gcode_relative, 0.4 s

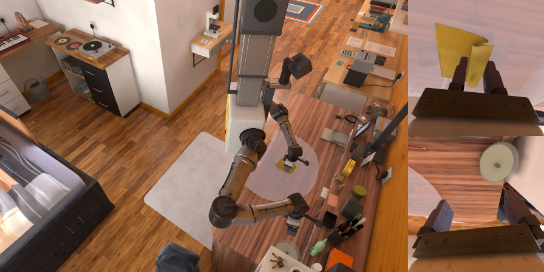R 236 -512 1076, 16 -5 -99, -29 -96 0, 94. L 364 8 787, 0 0 -100, -48 -88 0, 32. Base. Camera -159 -1001 2229, -4 65 -76, 100 7 1

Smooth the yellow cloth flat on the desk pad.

T2 G91 G1 X-0.6 Y0.1 Z-21.6
